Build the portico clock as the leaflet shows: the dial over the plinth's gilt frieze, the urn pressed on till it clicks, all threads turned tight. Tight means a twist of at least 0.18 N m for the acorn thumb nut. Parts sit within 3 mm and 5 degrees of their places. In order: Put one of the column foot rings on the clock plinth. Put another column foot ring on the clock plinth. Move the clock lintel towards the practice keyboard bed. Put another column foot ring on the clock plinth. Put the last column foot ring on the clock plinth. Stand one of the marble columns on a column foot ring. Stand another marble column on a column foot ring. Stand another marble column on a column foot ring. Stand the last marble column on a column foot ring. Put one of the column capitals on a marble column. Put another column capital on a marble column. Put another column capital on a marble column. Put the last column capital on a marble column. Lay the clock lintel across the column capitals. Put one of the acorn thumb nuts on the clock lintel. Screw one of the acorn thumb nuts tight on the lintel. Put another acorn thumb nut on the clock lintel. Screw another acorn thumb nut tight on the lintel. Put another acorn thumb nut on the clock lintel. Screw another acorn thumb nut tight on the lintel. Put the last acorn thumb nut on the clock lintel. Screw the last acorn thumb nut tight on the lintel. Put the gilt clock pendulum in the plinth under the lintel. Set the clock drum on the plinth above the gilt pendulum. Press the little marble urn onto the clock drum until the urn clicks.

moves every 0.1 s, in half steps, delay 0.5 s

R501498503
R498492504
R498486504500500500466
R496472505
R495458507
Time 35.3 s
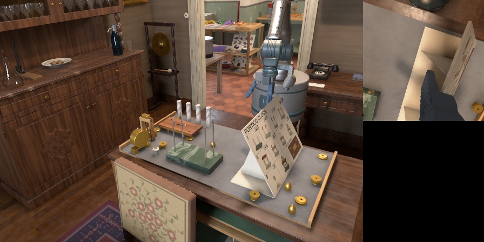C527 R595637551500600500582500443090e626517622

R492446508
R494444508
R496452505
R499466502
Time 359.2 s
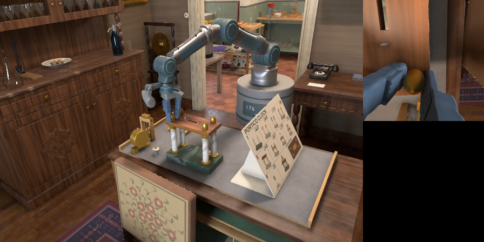C527 R480643534501600500409500460024e551555594

R507496503500538500500
hold
hold
R505496498500496500500
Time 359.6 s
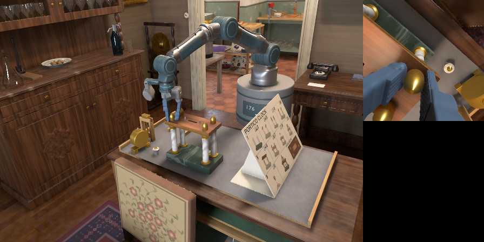C527 R480643536500600500408500538024e551553595

R503496497500476500500
R500494496500450500500
R499496493500418500500
R498496488500396500500
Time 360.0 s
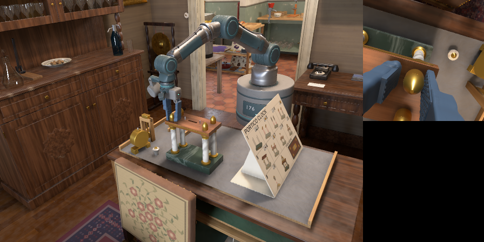C527 R480643537500600500420500559034e551553596

R503498488500386500500
R505496487500384500500
R510498487500382500500
R512496488500382500500
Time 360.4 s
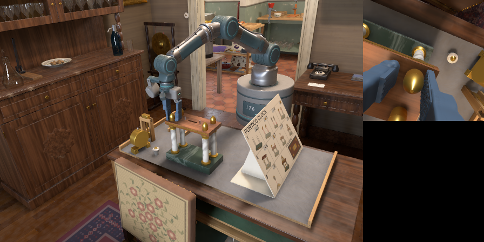C527 R480643536500600500408500539034e551554595

R515498491500384500500
R516496494498384499500
R517496496498384499500
R518496499500384500500
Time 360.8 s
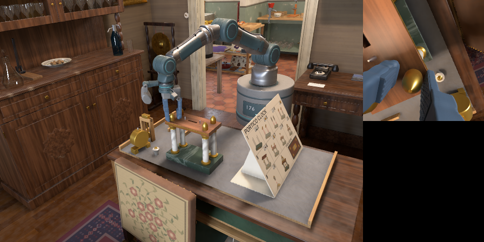C527 R480643533500600500408500460034e551557593

R518498503500384500500
R517498505500382500500
R517496507498382499500
R516496509500384500500
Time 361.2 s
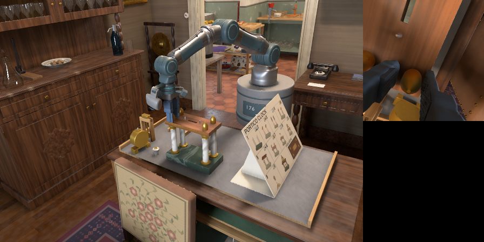C527 R482643531501600500468500405034e552556593

R514498514500384500500
R511498515500384500500
R506496516500384500500
R505496515500384500500
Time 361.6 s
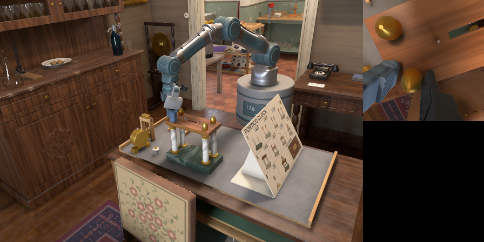C527 R485643532500600500549500413034e554553593

R500496515500382500500
R498496516500382500500
R494498515500384500500
R493498512500384500500
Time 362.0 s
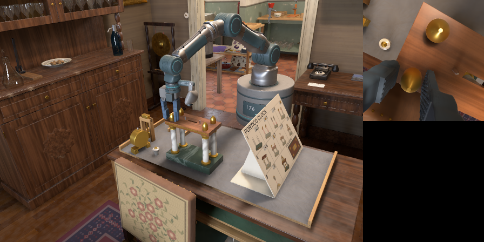C527 R487643534500600500597500477034e555549595

R492498510500384500500
R491496507500384500500
R490496504499384502500
R489498500499386502500
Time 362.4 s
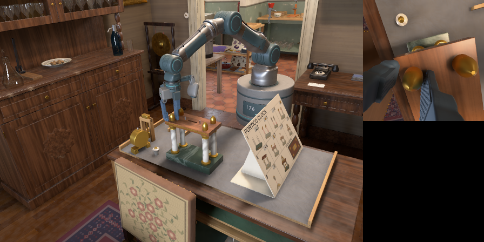C527 R486643537500600500582500557034e554548596

R493498497499406502500
R496498494502432501500
R500496496500462500500
R503496497500486500478
